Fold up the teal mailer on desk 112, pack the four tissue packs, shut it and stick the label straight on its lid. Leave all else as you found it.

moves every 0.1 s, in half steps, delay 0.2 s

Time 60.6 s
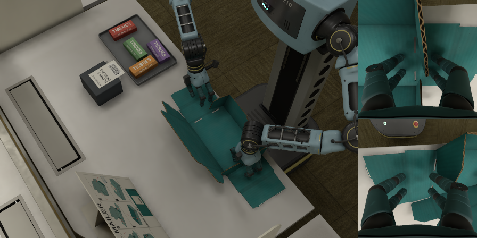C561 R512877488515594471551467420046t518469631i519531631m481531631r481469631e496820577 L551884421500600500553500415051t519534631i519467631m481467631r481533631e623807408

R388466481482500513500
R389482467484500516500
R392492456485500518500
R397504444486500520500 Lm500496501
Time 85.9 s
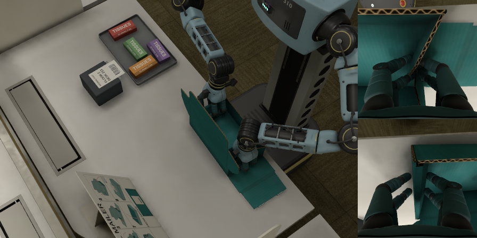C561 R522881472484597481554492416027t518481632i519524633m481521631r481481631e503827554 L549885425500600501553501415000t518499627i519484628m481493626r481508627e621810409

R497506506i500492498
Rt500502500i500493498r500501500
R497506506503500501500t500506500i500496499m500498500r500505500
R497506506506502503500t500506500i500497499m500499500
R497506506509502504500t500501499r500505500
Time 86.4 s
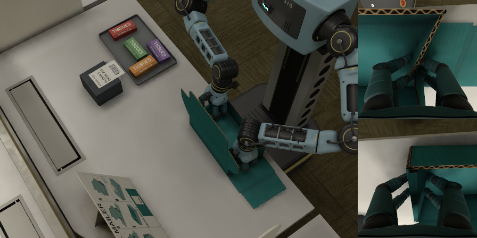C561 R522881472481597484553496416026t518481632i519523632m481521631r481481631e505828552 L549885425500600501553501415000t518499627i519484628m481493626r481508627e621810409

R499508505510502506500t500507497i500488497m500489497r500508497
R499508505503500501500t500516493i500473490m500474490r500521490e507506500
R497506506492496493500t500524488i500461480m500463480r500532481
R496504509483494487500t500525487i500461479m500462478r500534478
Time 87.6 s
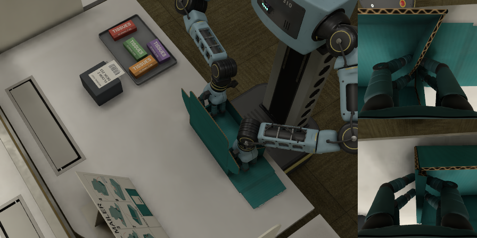C561 R521882473481597484554497416003t518491628i519510628m481510628r481491628e505828554 L549885425501600501553501415000t518499627i519484627m481493626r481508627e621809409

R503498498502502499500t500509496i500489495m500487494r500514493
R503500498503502501500t500499500i500501500m500501500r500499500
R503502498504502502500t500498500i500502500m500502500r500498500
R503502498504500502500t500497500i500504500m500504500r500496500
R502502499t500498499i500504500
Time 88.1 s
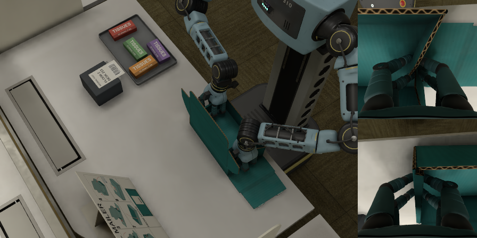C561 R522882473480597486553498415006t518489629i519511628m481511629r481489629e505828553 L549885425501600501553500415000t518499627i519484628m481493626r481508627e621809409

R500504500i500501500m500502500r500499499
hold
hold
hold
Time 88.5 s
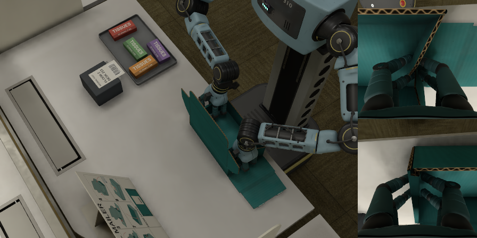C561 R522882473479597487553500415013t518486629i519515628m481514629r481486629e506828551 L549885425500600501553501415000t518499627i519484628m481493626r481508627e621809409

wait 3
R498500501
hold
hold
R501466502505500493500
R503432505511500482500
R508410507516500475500t500497501i500502501m500502501r500498501
R509410511517500474500t500496502i500504502m500503502r500496502
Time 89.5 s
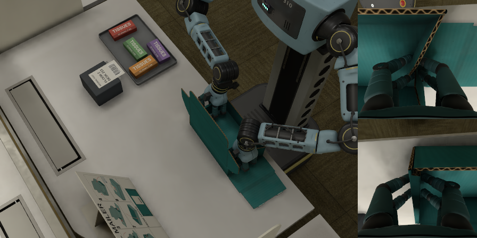C561 R522881473480597488553500415012t518486628i519514628m481514629r481486629e506828551 L549885425500600501553501415000t518499627i519484628m481493626r481508627e621809409

R500434525516500475500t500496502i500505502m500504502r500495502
R489462536512500481500t500497501i500505501m500504501
R487494533507500489500t500497501i500503501m500503501r500497501
R491516521i500502501
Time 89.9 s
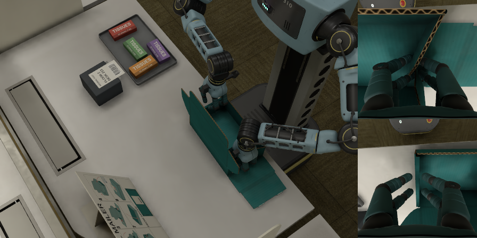C561 R523868475493600495553500415017t518483630i519516629m481516630r481483630e503825549 L549885425500600501553501415000t518499627i519484628m481493626r481508627e621809409

R497524506
R498524501502500499500m500501500
R500516500i500501500
Ri500502501m500502501
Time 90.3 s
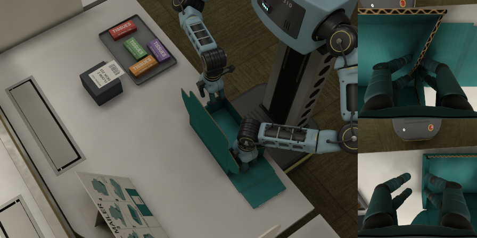C561 R522867480500600499553500415024t518480631i519520631m481519631r481480631e502825552 L549885425500600501553501415000t518499627i519484628m481493626r481508627e621809409

Rm500503501
R498514504i500504502m500504502
hold
R498510504t500494500i500511502m500511502r500493500 Lt501496499i500502500m500505498r500494498
R499492503t500482500i500526501m500526501r500481500 Lt500499499i500501500m500502499r500498499
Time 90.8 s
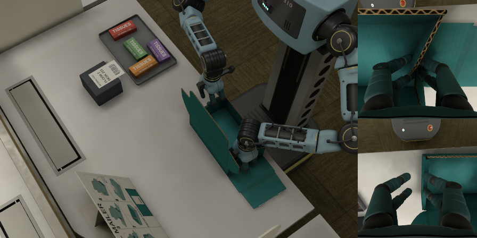C561 R522867479500600499553499415023t518480631i519518630m481518630r481480631e502826552 L549885425500600501553501415000t518499627i519484628m481493626r481508627e621810409

R501470497t500471500i500542499m500542498r500471500 L499514503t500501500i500499500m500499500r500501500
R513458470t500468500i500548496m500551494r500466500 L499510503t500503500i500497500m500497500r500503500
R526460441t500477499i500524498m500526498 L499506503t500505501i500494501m500495500r500505501
R536486422i500507500m500507500 L499488503t500517503i500489503m500489503r500511503
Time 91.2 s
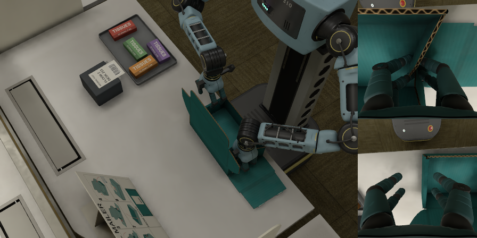C561 R522866479500600500553500415061t518463632i519539632m481539632r481465632e502825552 L549885425500600501553500415000t518500627i519484627m481492626r481509627e621810409

R539510415i500497501m500495502 L501464502t500522504i500486504m500486504r500515504
R537528416m500495502 L501430502t500522504i500487504m500492504r500513504
R533534424i500498501 L505406497501500502500t500507502i500500503m500498503r500502503
R523528448 L517418481511500507500t500499501i500509501r500498501
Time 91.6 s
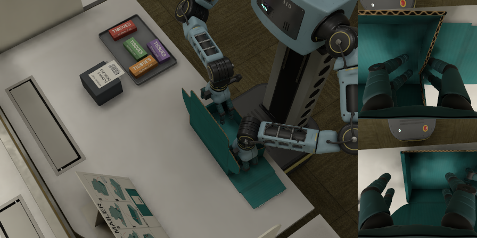C561 R528863465500600501553501415106t518440631i519562630m481562630r481440631e506823539 L549882425500600500553500415028t518518630i519474630m481481629r481520629e621809409

L532444454521500513500t500495500r500496500
Ri500499500 L547478429535500521500t500495498i500506498m500507498r500493498
L560500411544500525500t500499500i500503500m500501500r500498500
L565512401549500530500m500499500
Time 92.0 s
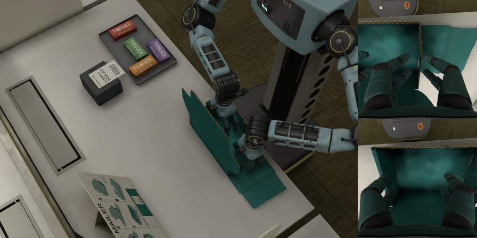C561 R531867457500600501553501415105t518440631i519561631m481560631r481440631e511822530 L552869420495600508553510416025t518520631i519479631m481481631r481520631e628802406

L565516396548500532500
L564516394548500532500
L563520400546500532500
L550536418538500527500
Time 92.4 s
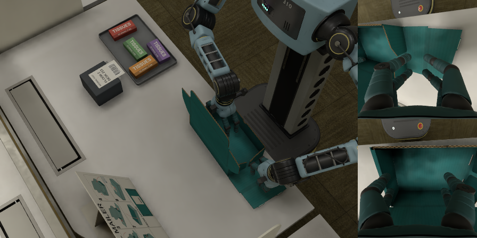C561 R531867457500600500553500415104t518440631i519560631m481560631r481440631e511822530 L563871403478590537548543424023t518519631i519481631m481481631r481519631e641792407

L539552443528500521500
L523544471516500512500
hold
hold
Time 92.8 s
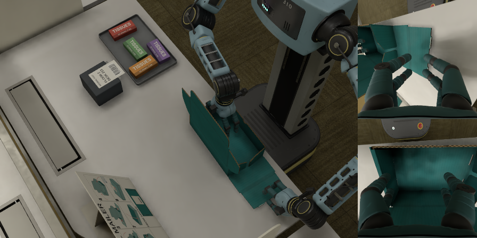C561 R531867456500600500553500415104t518440631i519560631m481560631r481440631e511822530 L571877389465575556540566436023t518519631i519481631m481481631r481519631e638798408

hold
hold
hold
hold
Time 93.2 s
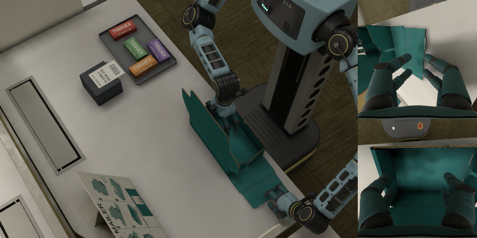C561 R531867457500600500553500415104t518440631i519560631m481560631r481440631e511822530 L572879389464574557539567437023t518519631i519481631m481481631r481519631e636801408

hold
L499498505
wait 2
L501498502
hold
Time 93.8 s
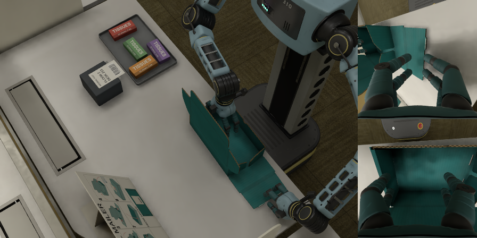C561 R531867457500600500553500415104t518440631i519560631m481560631r481440631e511822530 L572879389465574557539567437023t518519631i519481631m481481631r481519631e636801408

hold
R499530503
R498562504 L500500504
R498586504 L498514508
R499590503 L495528515500498500500
R499576503 L492526518
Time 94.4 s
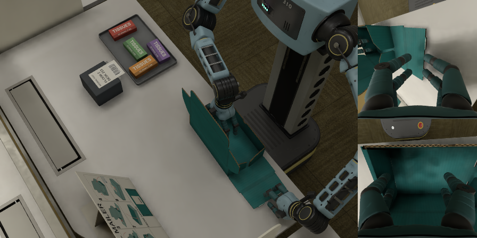C561 R531874457500600500553500415104t518440631i519560631m481560631r481440631e512823531 L572879389465574557539567437023t518519631i519481631m481481631r481519631e636801408

R501558502 L490512519e496502500
R501532502 L490504519e499496498
R500522504 L490502519r500503501
Rr500501500 L490498515
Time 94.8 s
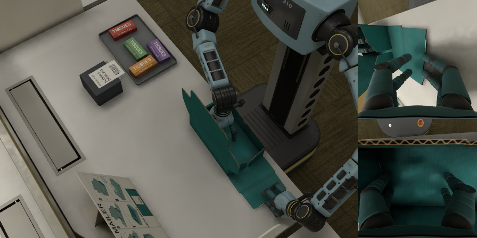C561 R531885456500600500553500415104t518439631i519559631m481560631r481439631e515825531 L570883392464574556540567437020t518517631i519481631m481481631r481517630e635803409

Rt500501501 L490492515t501502501
Rt500502501i500502500 L490482515
Rr500503501 L490470515t501499500
Rm500501500 L488454519t500496499r500496500
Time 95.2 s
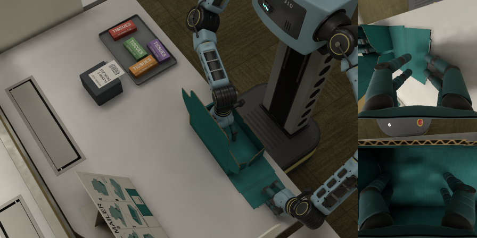C561 R531885456500600499553499415104t518438630i519559631m481559631r481438630e515825531 L570882392464575556540566437024t518521631i519481631m481481631r481521631e636801408

Rt501503501 L483440526t500493499r500494499
Rr500503501 L475430537t500492498r500492498
Ri500503500r500504501 L468424548t500490498r500491498
Rt501504502i500503501r500504502 L461422561t500490498r500491498
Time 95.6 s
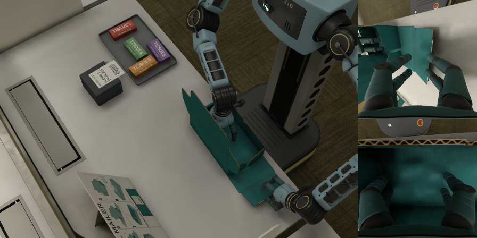C561 R531885456500600499553499415104t518439630i519559631m481559631r481438630e514826532 L569873394465576555541566436028t519525632i519481631m481481631r481525632e639797408

L457424566
Rm500501501 L458430568t500501500r500500501
Rr500503501 L456442569t500503501r500502501
L456458569t500504501
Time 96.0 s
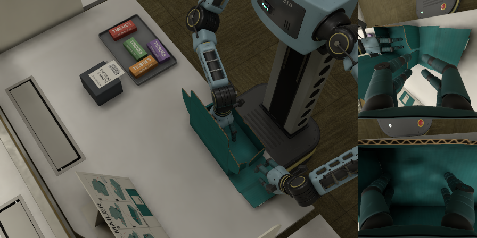C561 R531885457500600500553500415104t519440631i519561632m481561631r481440631e515825531 L562860405465575556540566437018t519515630i519481631m481481631r481516630e643790407

Rt500501501m500499501 L463472556r500502500
Rt500504501i500494502m500493502r500507502 L494482506t500501500
Rt500508501i500488502m500487502r500513502 L530488451
Rt500510502i500485503m500484503r500516503 L557506410
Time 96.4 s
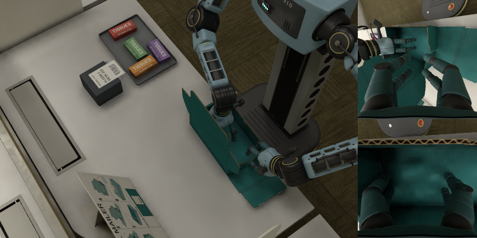C561 R531885457500600500553500415104t518440632i519560632m481561632r481440631e515825531 L555853416465575556540566437022t519519631i519481631m481481631r481518631e644788407

L566526398
Rt500509502i500488502m500488502r500513503 L563550400
Rt500507501i500491501m500491501r500510502 L558568407
Rt500505501i500493501m500493501r500508502 L548586422
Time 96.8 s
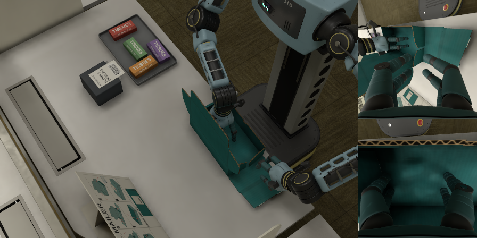C561 R531885456500600499553500415102t518441631i519559632m481559632r481441631e515825531 L565855401464574557540567437022t519519631i519481631m481481631r481519631e645787408

Rt500504501i500495501m500495501r500506501 L540600438e457554497
Rt500503501i500496501m500496501r500505501 L527608459
Rt500502501i500497501m500497501r500503501 L516604475
Ri500498501m500498501 L506574490
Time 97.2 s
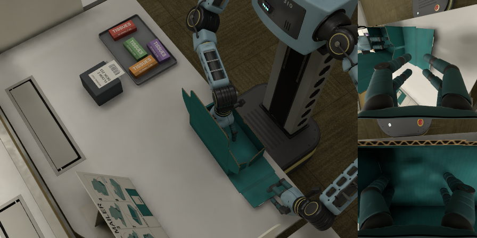C561 R531885456500600500553500415102t518441631i519559631m481559631r481441631e515825531 L573870387464573557539568438022t519519631i519481631m481481631r481519631e640795407

Rt500501501m500499501r500502501
Ri500499500m500499500 L500512500
Rt500501500r500501500
hold
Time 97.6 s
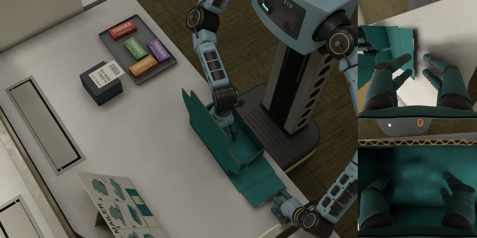C561 R531885456500600500553500415102t518440631i519559631m481559631r481440631e515826531 L575881385464574557539567438022t519519631i519481631m481481631r481519631e633803408

Rm500500501 L498500501
Ri500500501
Rt500500501 L497500499
hold
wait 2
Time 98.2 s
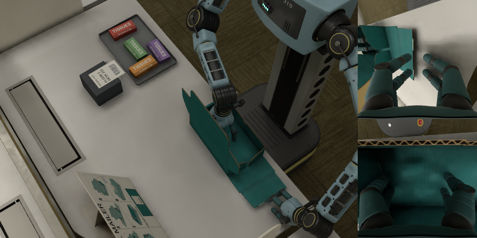C561 R531885456500600500553500415103t518441631i519559631m481559631r481440631e515826531 L575882385464574557540567437022t519519631i519481631m481481631r481519631e633803408

L487490517
L477486532
L476500534
L484520528
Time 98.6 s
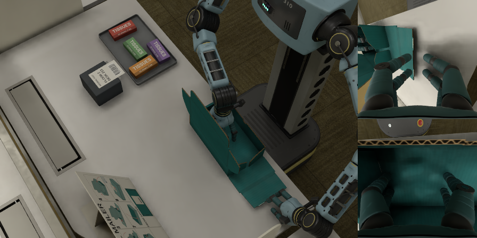C561 R531885456500600500553500415102t518440631i519559631m481559631r481440631e515825531 L574881386464574557540567437022t519519631i519481631m481481631r481519631e633803408

L489524520
L489516518
L488506519
L488504519t500503501
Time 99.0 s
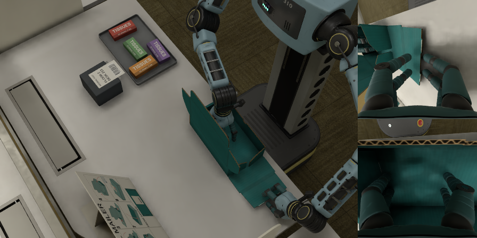C561 R531885456500600500553500415102t518440631i519559631m481559631r481440631e515825531 L571883391464574557540567437021t519518631i519481631m481481631r481518631e634803408

L490498515r500503501
L494490510t500504501r500504501
L497478506t500504501r500504501
L498468504r500502501
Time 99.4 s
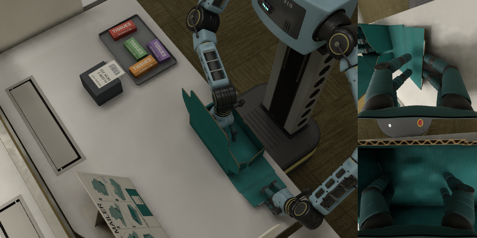C561 R531885456500600500553500415102t518440631i519559631m481559631r481440631e515825531 L569883393464574556540567437020t519517630i519481631m481481631r481517630e635803408

L493454508t500499500r500499500
L488442519
L482430529
L475424537
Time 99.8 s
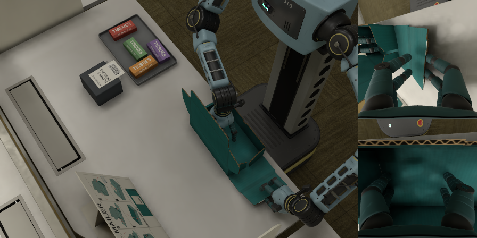C561 R531885456500600500553500415102t518440631i519559631m481559632r481440631e515825531 L568878394464574556540567437024t519521631i519481631m481481631r481521632e637800408

L468422548
L462424559t500498500
L455432567
L453442571r500498499
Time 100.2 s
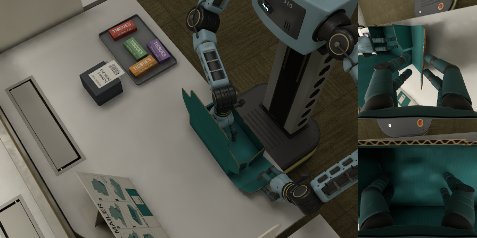C561 R531885456500600500553500415102t518440631i519559631m481559632r481440631e515825531 L565867399464575556540566437023t519520631i519481631m481481631r481520631e642792407

L455460570
L464476558t500499499r500499500
L497484506
L530488451
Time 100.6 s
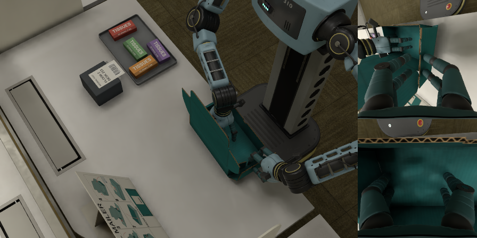C561 R531885456500600500553500415102t518440631i519559631m481559632r481440631e515825531 L558855411464575556540566437022t519519631i519481631m481481631r481519631e644789407

L555504411
L563526397
L563552400
L559570406t500500501e477530497
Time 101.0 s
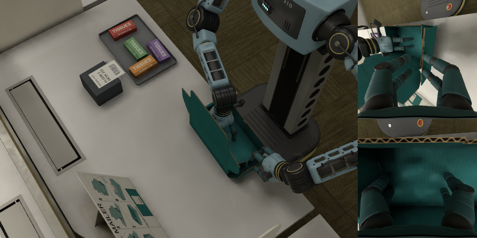C561 R531885456500600500553500415102t518440631i519559631m481559632r481440631e515825531 L559852410464575556540567437022t519519631i519481631m481481631r481519631e645787407

L550588423
L540600438t500501500
L528608456
L517606474
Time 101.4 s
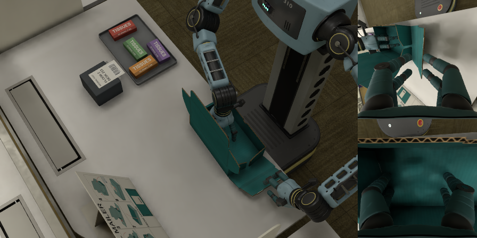C561 R531885456500600500553500415102t518440631i519559631m481559632r481440631e515825531 L569861393464574557539568438022t519519631i519481631m481481631r481519631e641792407

L508576491
hold
hold
L500504500
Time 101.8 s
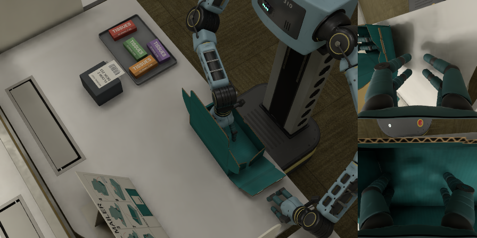C561 R531885456500600500553500415102t518440631i519559632m481559632r481440631e515825531 L574880385464573557539568438022t519519631i519481631m481481631r481519631e633803408

hold
hold
L483500526503500501500
L466498554507500505500
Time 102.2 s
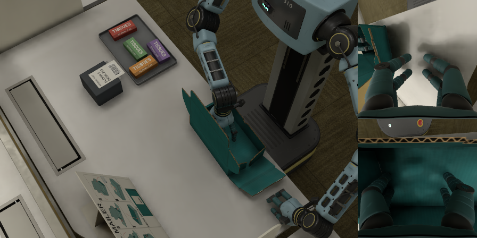C561 R531885456500600500553500415102t518440631i519559632m481559632r481440631e515825531 L574882385464574557540567437022t519519631i519481631m481481631r481519631e633803408

L453476575511500507500
L446452584515500510500
L444430587
L443424590507500505500
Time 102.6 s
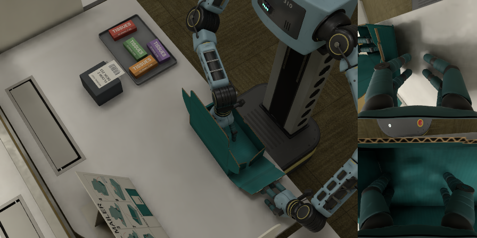C561 R531885456500600500553500415102t518440631i519559632m481559632r481440631e515825531 L570881392463572559538570439022t519519631i519481631m481481631r481519631e635803408

L444432587500500504500e525458495
L447448581494500506500
L453468575483500503500i500499500
L460486567475498496500
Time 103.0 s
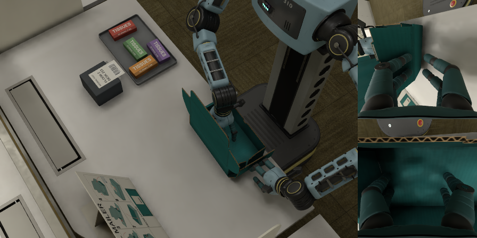C561 R531885456500600500553500415102t518440631i519559632m481559632r481440631e515825531 L559868409460568561536573442021t519519631i519482631m481481631r481519631e640797408

L470502552468498493500
L480512537465498490500i500498500
L489522525459496489500i500495501
L495530515458494487500i500494502
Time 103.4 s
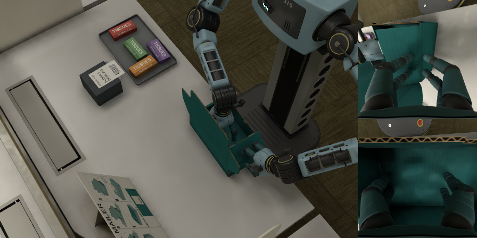C561 R531885456500600500553500415103t518440631i519559632m481559632r481440631e515825531 L553866419461578550538562432019t519519631i519485630m481481631r481519631e642793408

L499536510455494486500i500494502
L500540507455494486500i500495502
L500544507454492485500
L501548506454490485500
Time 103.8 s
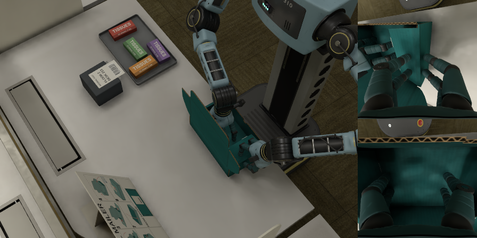C561 R531885456500600500553500415103t518440631i519559631m481559632r481440631e515825531 L552871422467590527544540420024t519519631i519479631m481481631r481519631e641793407

L502552503454490485500i500502500
L502552503455490486500i500504500
L501538502469492490500i500505500
Li500506500m500502500
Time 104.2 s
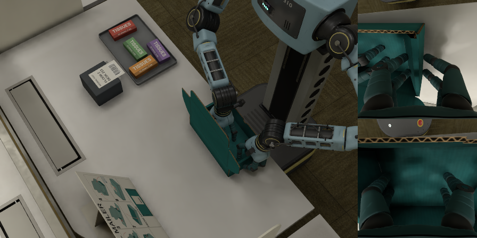C561 R531885456500600500553500415103t518440631i519559631m481559632r481440631e515825531 L553879423474597501550514415028t519519631i519476632m481479631r481519631e638799408

L502508496494498497500i500507499m500503500
Li500508499
Li500508498m500504499
Lt500496500i500506498m500502499r500495500
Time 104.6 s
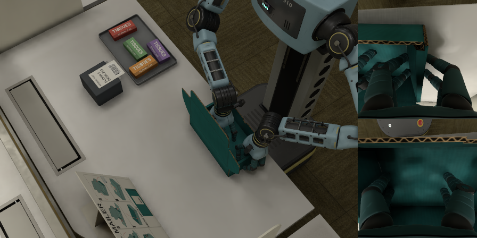C561 R531885456500600500553500415103t518441631i519559631m481559631r481440631e515825531 L552881423477597490553504415027t519519631i519476632m481479632r481519631e635804409

L503506494495500496500i500504499
L503506494493498495500t500496500m500501500r500495500
L502506496492498493500t500497499i500511497m500508498r500493498
L501508497492498493500t500488495i500526490m500524491r500480491
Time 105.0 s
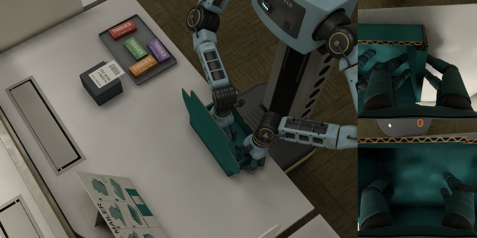C561 R531885456500600500553500415103t518441631i519559631m481559631r481440631e515825531 L553881423478597489553503415025t519517631i519476632m481478631r481516632e634804409

L502508496502502499500t500480490i500538481m500536482r500468481
L504506495513504506500t500478488i500540478m500537479r500465477
L506502494519506510500i500535481m500533481
L503496501517506509500t500483491i500521489m500523486r500470480
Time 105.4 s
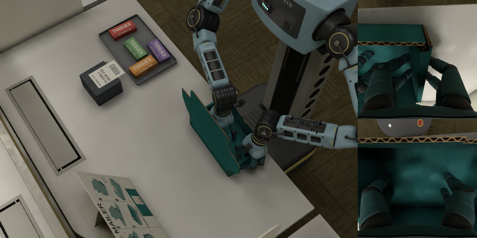C561 R531885456500600500553500415103t518440631i519559631m481559632r481440631e515825531 L553882422479597487553500415012t519513629i519485629m481486629r481513630e633805409

L499496503504502502500
L498494504493498495500t500484492
L499494505489496493500
hold
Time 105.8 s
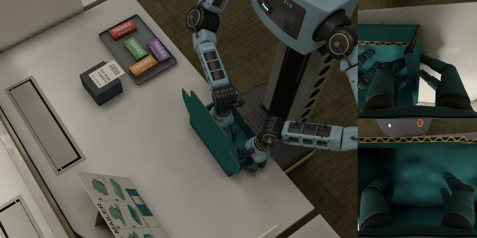C561 R531885456500600500553500415103t518440631i519559632m481559632r481440631e515825531 L553882422475597494552508415003t519510628i519490628m481490628r481509629e636802409

hold
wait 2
L498496504t500492496i500511495m500513494r500484492
L498498504499500498500t500499500i500499500m500499500r500499500
L498498504496500498500t500502500i500498500m500498500r500502500
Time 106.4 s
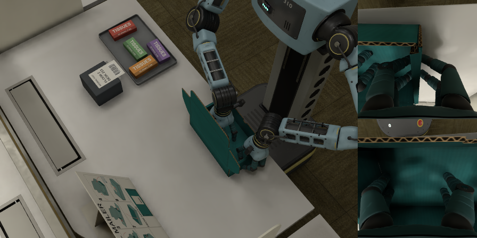C561 R531885456500600500553500415103t518440631i519559632m481559632r481440631e515825531 L553882422478597489553503415003t519510628i519490628m481490628r481509629e635804409

L498500504495500496500t500503500i500496500m500496500r500503500
L499502503r500502499
L498504501
hold
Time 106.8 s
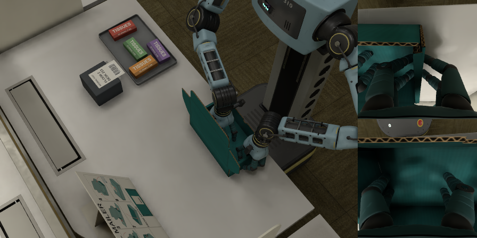C561 R531885456500600500553500415103t518440631i519559632m481559632r481440631e515825531 L553882422479597488553501415009t519513629i519488628m481488629r481513630e634804409

hold
hold
L503468501505500493500
L504434502511500482500
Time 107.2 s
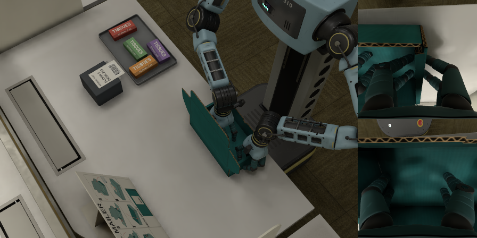C561 R531885456500600500553500415103t518440631i519559632m481559632r481440631e515825531 L553882422479597487553500415012t519514628i519486628m481486629r481514629e633805409

L508408507516500475500
L512408505516500472500t500501500i500499500m500499500r500502500
L522432490516500475500i500498501m500498501r500503501
L529464474511500480500t500502501i500498501m500498501r500503501
